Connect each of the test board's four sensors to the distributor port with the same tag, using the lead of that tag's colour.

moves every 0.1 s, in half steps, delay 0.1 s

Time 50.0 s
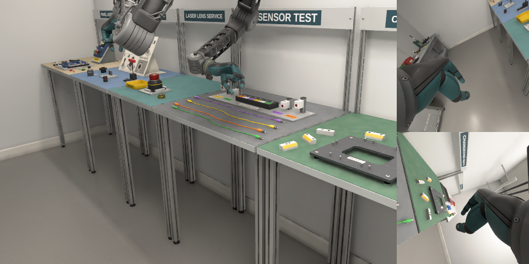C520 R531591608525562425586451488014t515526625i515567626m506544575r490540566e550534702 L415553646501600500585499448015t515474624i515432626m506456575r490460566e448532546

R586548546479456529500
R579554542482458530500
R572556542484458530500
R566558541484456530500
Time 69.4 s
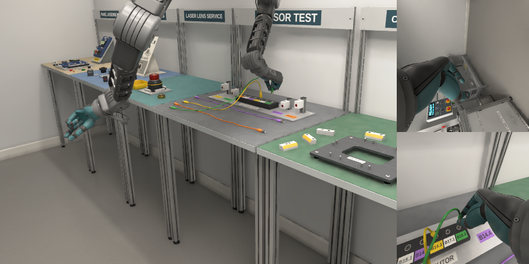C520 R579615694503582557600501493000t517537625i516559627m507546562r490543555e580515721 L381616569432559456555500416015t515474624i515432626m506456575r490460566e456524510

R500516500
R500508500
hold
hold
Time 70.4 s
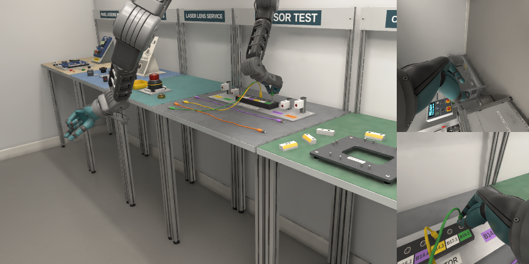C520 R580619694505581559600500492000t516537625i515559627m507546562r490543555e578518719 L381616569432559456555500416015t515474624i515432626m506456575r490460566e456524510

R499510504
R498512501
R499512498
R500512500
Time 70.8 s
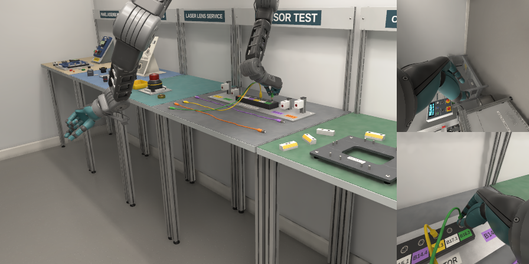C520 R579621695506582556600498492000t516537625i515559627m507546562r490543555e578518719 L381616569432559456555500416015t515474624i515432626m506456575r490460566e456524510

R500510500
R499508498
R499508498t500517494i503481494
Rt500519493i504479493
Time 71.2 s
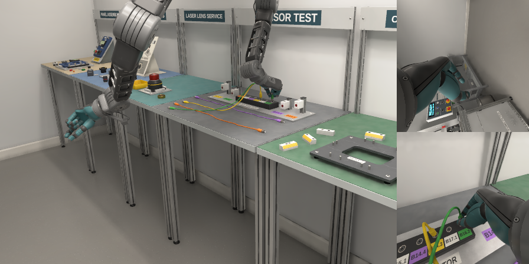C520 R580623695506582556600498492000t517537625i515559627m507546562r490543555e577519718 L381616569432559456555500416015t515474624i515432626m506456575r490460566e456524510

Rt500521492i504476492
Rt501523490i504474490
Rt501526489i502472489
Ri502472488
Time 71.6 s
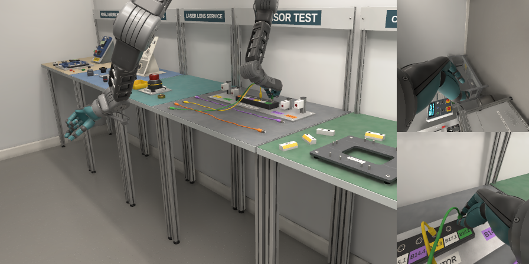C520 R579623695506582556600498492000t516537625i519558627m507546562r490543555e577520718 L381616569432559456555500416015t515474624i515432626m506456575r490460566e456524510

Rt503526489
hold
R498506501t504534483i506465483
R498510501t505535482i507464482
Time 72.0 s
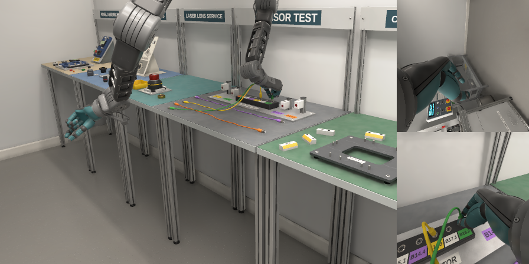C520 R580623695506582556600498492000t515537625i516558627m507546562r490543555e577520718 L381616569432559456555500416015t515474624i515432626m506456575r490460566e456524510

R498514499t505534483i507463482
R498516499i507463481e486508496
R495518497
R494516500
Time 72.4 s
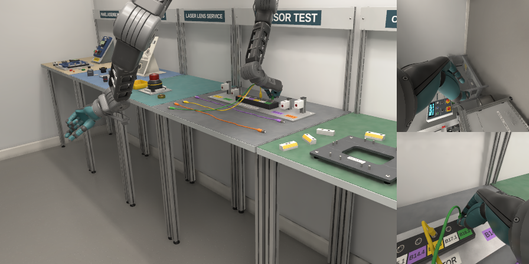C520 R580624695506582557600498492000t517538624i516558627m507546562r490543555e576520717 L381616569432559456555500416015t515474624i515432626m506456575r490460566e456524510

R496514499
hold
Rt502533484i507461480
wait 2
R496506501
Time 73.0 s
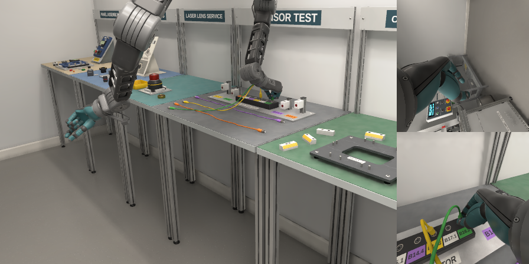C520 R580625695507582557600498492000t517538624i516558627m507546562r490543555e575521717 L381616569432559456555500416015t515474624i515432626m506456575r490460566e456524511

R496500501
R496498501
R499496502
R499496502
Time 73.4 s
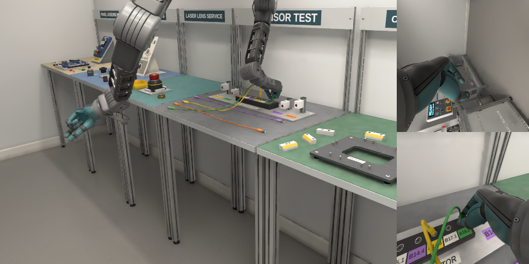C520 R580625695506582556600498492000t516538624i516558627m507546562r490543555e576520717 L381616569432559456555500416015t515474624i515432626m506456575r490460566e456524510

hold
hold
hold
R499502498t503518494i503479493
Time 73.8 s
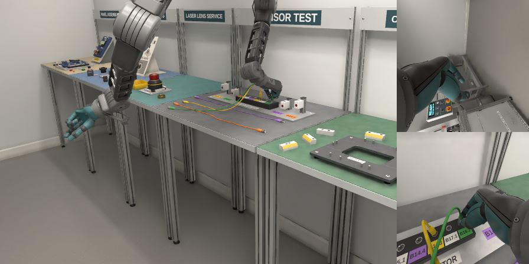C520 R579624695506582556600498492000t514538625i516558627m507546562r490543555e576520718 L381616569432559456555500416015t515474624i515432626m506456575r490460566e456524510

R499504498t501500500i500499500
Rt500498500i500502500
R498500501t500497500i500504500
R498494501t500491499i499513499m500499503r500499503
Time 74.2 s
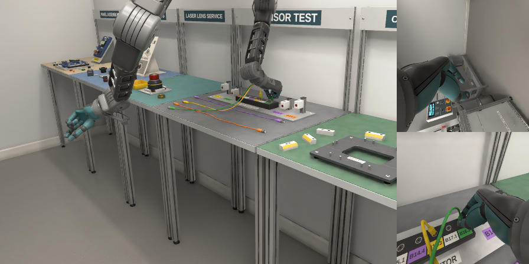C520 R579625695506582556600498492002t515535625i516559627m507546562r490543555e576520717 L381616569432559456555500416015t515474624i515432626m506456575r490460566e456524510

R499484498t500486499i498516497m500498507r500499505
R499470490t500492499i499511497m500499507r500499505
R500454479498500499500t500498500i500501499m500500503r500499505
R497436468484492501500i500496500m500500505r500499505
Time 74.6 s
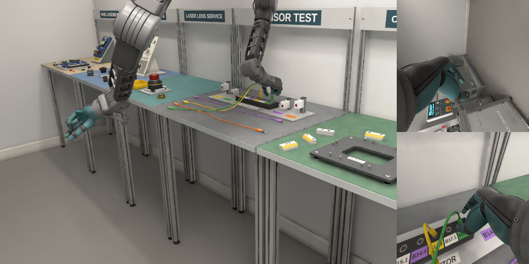C520 R579620694506583556600498492019t515524624i515573625m507544569r490542561e577518719 L381616569432559456555500416015t515474624i515432626m506456575r490460566e456524510

R497424459469482501500i500495500r500499504
R494436458460478499500m500499503r500499503
R493458460458476498500m500500502
R491478467455476496500
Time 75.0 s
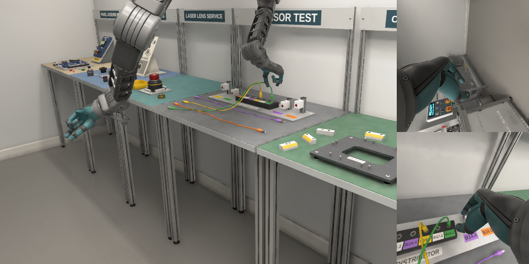C520 R578606685500593536600498504015t515526624i515568625m507543573r490540566e581510724 L381616569432559456555500416015t515474624i515432626m506456575r490460566e456524510

R492488471455474494500
R490496472456474492500
R487500470455476490500
R487500470457476488500
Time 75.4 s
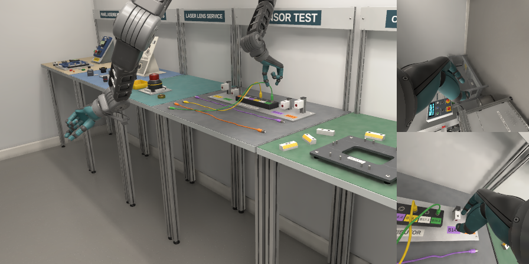C520 R576604677501600504597498524015t515525624i515568625m507543574r490540566e583503727 L381616569432559456555500416015t515474624i515432626m506456575r490460566e456524510

R487500470458476485500
R487502468458476485500
R486504465458476483500
R484504461459474481500
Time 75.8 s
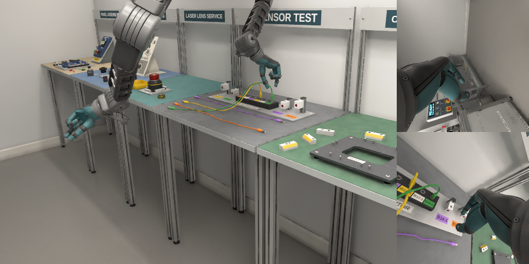C520 R573604669513596474591499541015t515526624i515568625m507543574r490540566e581503728 L381616569432559456555500416015t515474624i515432626m506456575r490460566e456524510

R484504459460474478500
R484508459462474476500
R484514459464476475500
R484522461465476473500
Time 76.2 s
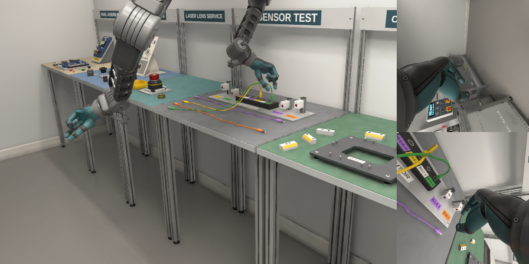C520 R571605660534581453582499557015t515526624i515568625m507543574r490540566e572510726 L381616569432559456555500416015t515474624i515432626m506456575r490460566e456524510

R488530464467476472500
R490540474473480479500
R494544485481486485500
R499536496
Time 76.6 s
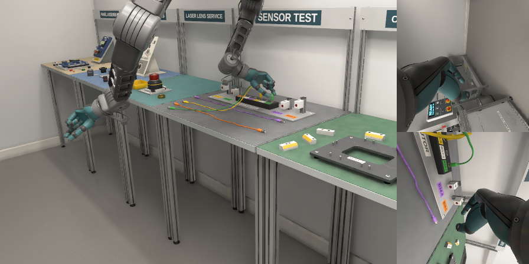C520 R569611653555562444572500570015t515526624i515568625m507543574r490540566e560521719 L381616569432559456555500416015t515474624i515432626m506456575r490460566e456524511

R500524500497498497500
R501512502
hold
hold
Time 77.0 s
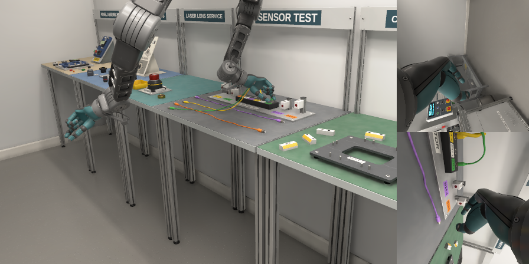C520 R569616652558559443571500571015t515526624i515568625m507543574r490540566e557524715 L381616569432559456555500416015t515474624i515432626m506456575r490460566e456524510

R500500500
hold
B500500496
B500500490
B500500482
B501500475
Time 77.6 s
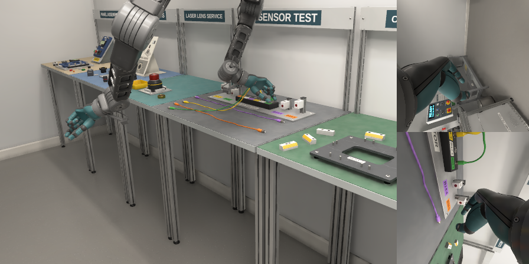C520 R570616652556559442572500570015t515526624i515568625m507543574r490540566e559524715 L380616572432559457553500415015t515474624i515432626m506456575r490460566e455524512

B502500468
B502499462
B502499455
B502500448
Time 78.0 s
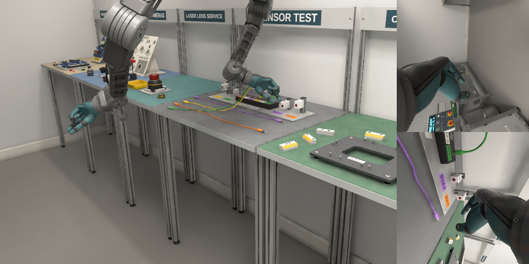C520 R575616649550559437578500562015t515526624i515568625m507543574r490540566e569524713 L378616588428559464545500410015t515474624i515432626m506456575r490460566e447524520

B503499442
B503499438
B503500433
B504500428
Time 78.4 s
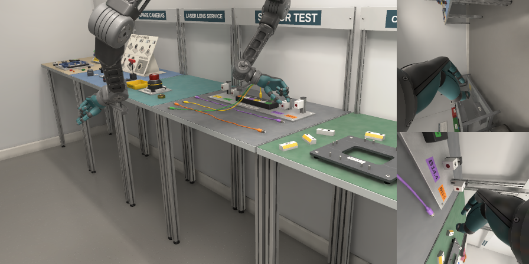C520 R582616643539559429588500547015t515526624i515568625m507543574r490540566e586524707 L377616617423559477528500404015t515474624i515432626m506456575r490460566e434524537

B504499424
B505499421
B505500418
B505501416
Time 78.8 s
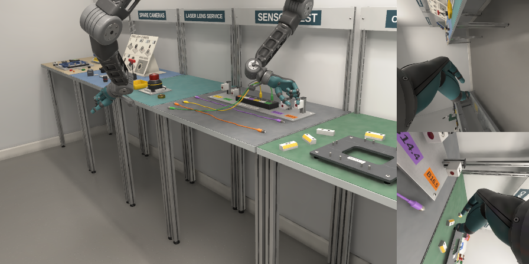C520 R589616632522559422596500526015t515526624i515568625m507543574r490540566e607524695 L384616654419559495506500400015t515474624i515432626m506456575r490460566e421524562

B505501415
B505501414
B505501413
B505502414
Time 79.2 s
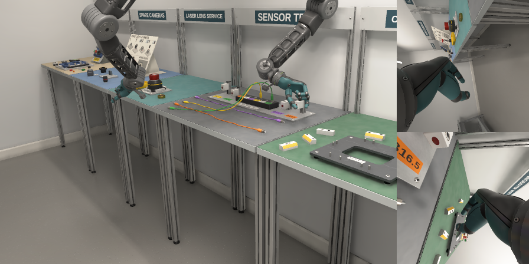C520 R593616620501559419600500501015t515526624i515568625m507543574r490540566e626524675 L400616692421559516481500402015t515474624i515432626m506456575r490460566e413524593

B504502415
B504502417
B504502419
B504503422
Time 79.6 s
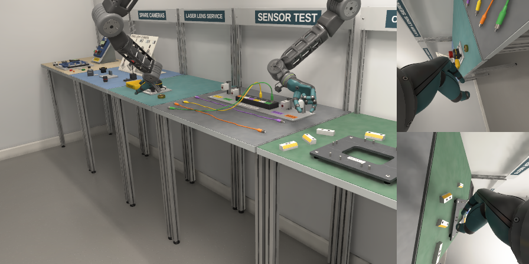C520 R594616606481559421597500476015t515526624i515568625m507543574r490540566e640524652 L425616724427559535457500410015t515474624i515432626m506456575r490460566e413524625

B503503425
B503502429
B503502434
B502503439
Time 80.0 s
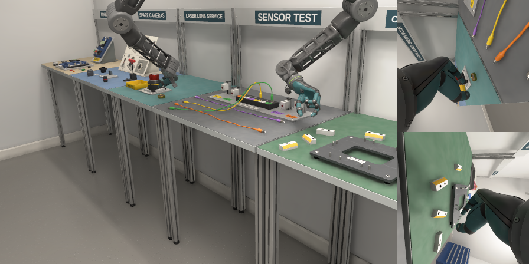C520 R591616594464559427590500456015t515526624i515568625m507543574r490540566e646524628 L452616746436559550438500421015t515474624i515432626m506456575r490460566e419524653

B502502445
B502502451
B501502457
B501501464
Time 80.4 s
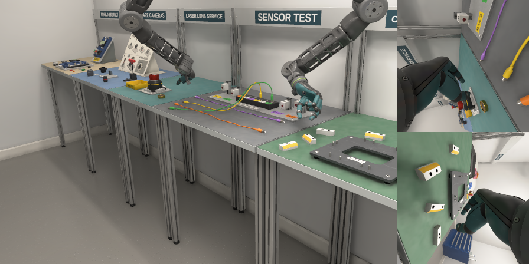C520 R588616586453559434582500442015t515526624i515568625m507543574r490540566e647524610 L474616758445559559427500432015t515474624i515432626m506456575r490460566e428524672

B501501471
B500501478
B500501485
B500500492
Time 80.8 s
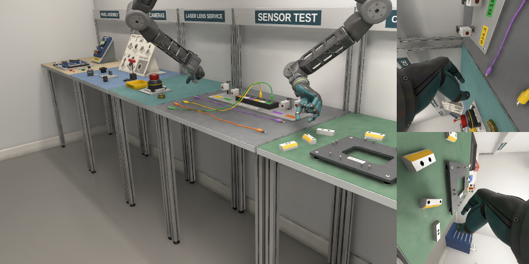C520 R585616581448559438577500436015t515526624i515568625m507543574r490540566e647524599 L485616762450559563422500438015t515474624i515432626m506456575r490460566e434524682

hold
hold
hold
hold
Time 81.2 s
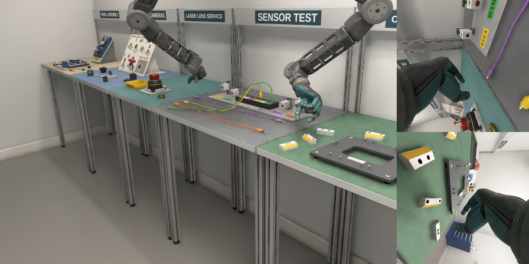C520 R585616581448559438576500435015t515526624i515568625m507543574r490540566e647524598 L487616762450559564421500439015t515474624i515432626m506456575r490460566e435524683

L504500499
L519500501499502498500
L534508501498504499500
L530542502498506499500
L517578501
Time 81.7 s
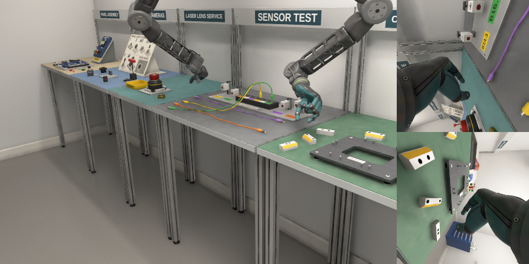C520 R585616581448559438576500435015t515526624i515568625m507543574r490540566e647524598 L490617762452560564420500440015t515474624i515432626m506456575r490460566e436525683

L508582498
L504560499
L498536501
L498520501
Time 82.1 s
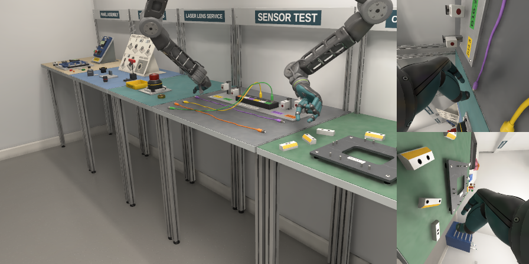C520 R585616581448559438576500435015t515526624i515568625m507543574r490540566e646524598 L493631762453560565419500441015t515474624i515432626m506456575r490460566e448533681

L500508500
hold
hold
L500512500500502500500
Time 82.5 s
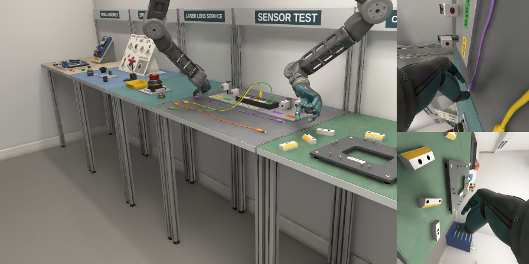C520 R585616581448559438576500435015t515526624i515568625m507543574r490540566e646524598 L493634762453560565419500441015t515474624i515432626m506456575r490460566e450534681

L500524500
L502526499500502500500
L502520499
hold
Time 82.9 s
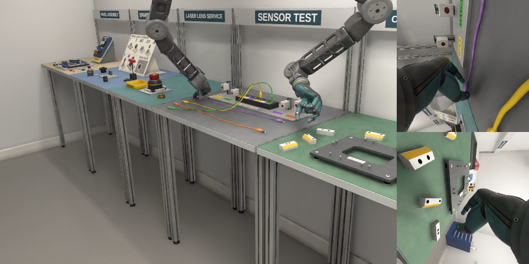C520 R585616581448559438576500435015t515526624i515568625m507543574r490540566e646524598 L493638762454560565418500442015t515474624i515432626m506456575r490460566e454535681

hold
hold
L498506499t501495500i500505500
hold
Lt501494500i501505500
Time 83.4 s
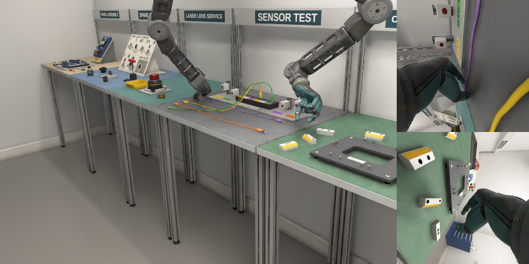C520 R585616581448559438576500435015t515526624i515568625m507543574r490540566e646524598 L494638763454560566418501443013t514473624i515434626m506457575r490460566e455536681

Lt501495500i501506500
Lt501495500i501507500
Lt501495500i501508499
Lt501495500i502509499
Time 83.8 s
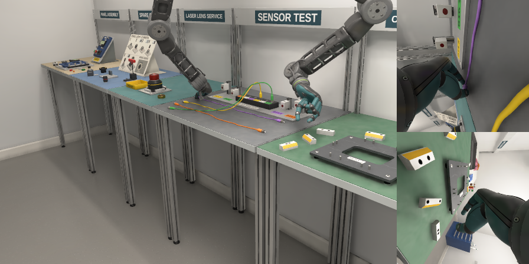C520 R585616581448559438576500435015t515526624i515568625m507543574r490540566e646524598 L494638763455560566418501443006t514468625i515437627m506457575r490460566e455536681

Lt501495500i502510499
L493506496t501495500i502510499
Li502511498
Lt501492497i502515495m500500499r500500499
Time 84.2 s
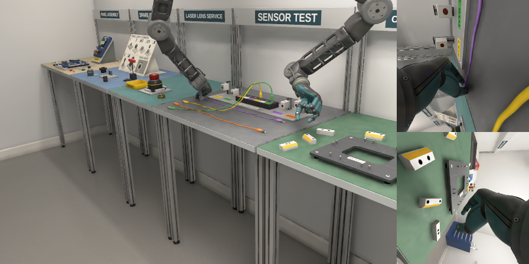C520 R585616581448559438576500435015t515526624i515568625m507543574r490540566e646524598 L494638763455560566418501443001t515464625i515439628m506457575r490460566e455536681

Lt502484493i504523491m500500497r500500497
Lt503477490i506528487
Li505528488m500500497r500500497
Lm500500497r500500497
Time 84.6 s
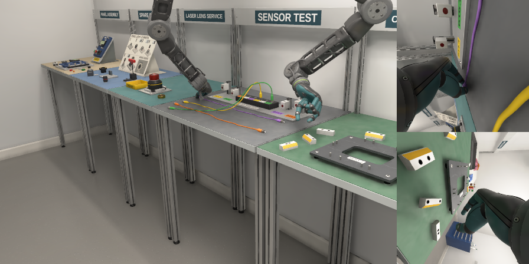C520 R585616581448559438576500435015t515526624i515568625m507543574r490540566e646524598 L494638763455560566418501443000t515462624i515441627m506456572r490460563e455536681

Lm500500497r500500497
Lm500500497r500500497
L494504495
L494486495m500500497r500499497
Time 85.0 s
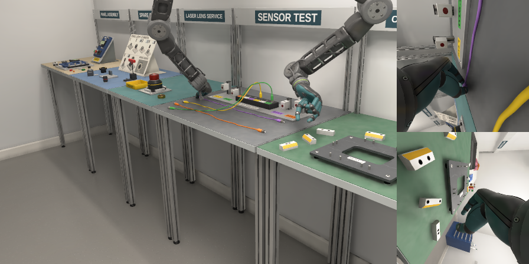C520 R585616581448559438576500435015t515526624i515568625m507543574r490540566e647524598 L494638763454560566418501443000t515462624i516441627m507456568r490460560e455536681

L495460497
L502430499495498497500t502482493i503524490m500500497r500499498e434464509
L510410499490496493500t502488496i502517494m500500497r500499498e425452515
L520414490482492487500t502489496i501516494e436452516
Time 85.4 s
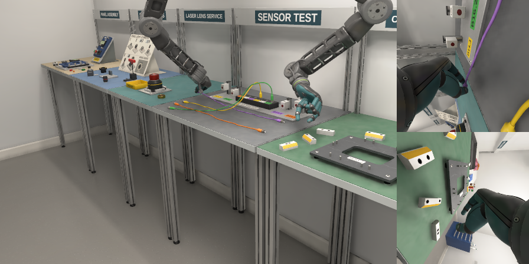C520 R585616581448559438576500435015t515526624i515568625m507543574r490540566e647524598 L494628763455562564419500442000t515462624i518442627m507456565r490459557e447532682

L536426479474488481500t502486495i500519493m500499498r500498499
L555444467467486474500t503483494i502520492
L568458462464486471500t503485495i503517494
L575474456464484469500t502487496i502515495
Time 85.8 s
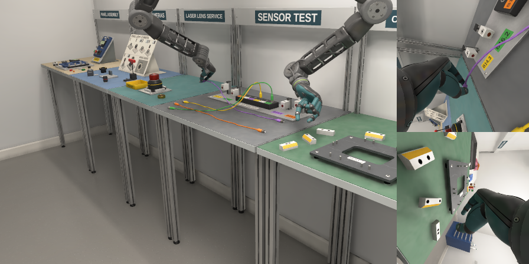C520 R585616581448559438576500435015t515526624i515568625m507543574r490540566e646524598 L503614757461580546424500435000t515464624i516442627m507455562r490457555e436523685

L580486452463484467500t501488496i502513495
L583496449465484464500
L582500451465484464500e520512505
L583500449466484462500i502514496e521514502
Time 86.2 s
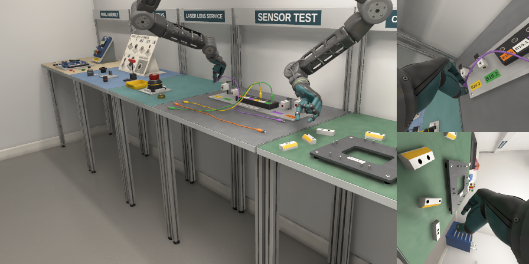C520 R585616581448559438576500435015t515526624i515568625m507543574r490540566e646524598 L520612745479596519432500427000t515464624i516442626m507455562r490456555e438524686

L582498451468484461500
L581502448470484461500
L579502448470484461500
L579504448472484460500
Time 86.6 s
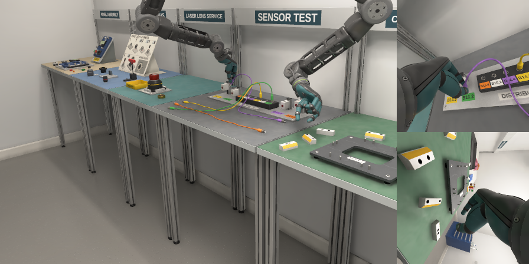C520 R585616581448559438576500435015t515526624i515568625m507543574r490540566e647524598 L539612734506600495441499419000t515464624i516442627m507455562r490456555e443528685

L575506451474484460500
L570512453475484457500
L562516457475484457500
L547522468479486462500
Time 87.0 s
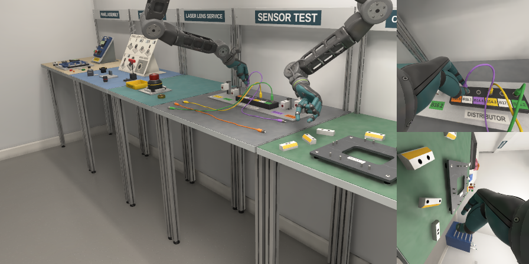C520 R585616581448559438576500435015t515526624i515568625m507543574r490540566e646524598 L555613723537590478451499413000t515464624i516442627m507455562r490456555e448534679

L531526478485488471500
L514526490493492483500
L505524494498496492500
L500516500
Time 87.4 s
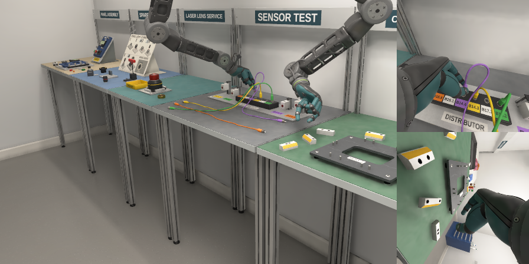C520 R585616581448559438576500435015t515526624i515568625m507543574r490540566e646524598 L562618719554580474457499409000t515464624i516442627m507455562r490456555e453538675

L500508500
L501502502
hold
hold
